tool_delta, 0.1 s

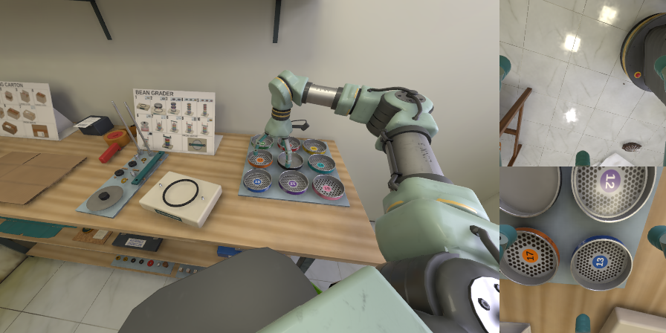R 100 399 510, 0 100 0, -52 0 -85, 136, tips 0 -77 147, 65 38 146, -65 38 146. L -577 330 -53, 0 100 0, 76 0 66, 142, tips 0 82 147, 71 -41 147, -71 -41 147. Base. Head -23 43. Camera 544, 0 68 73, 100 0 0

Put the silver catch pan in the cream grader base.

R514442526501500490500t500500500i500500500m500500500 L500500500 B500500500
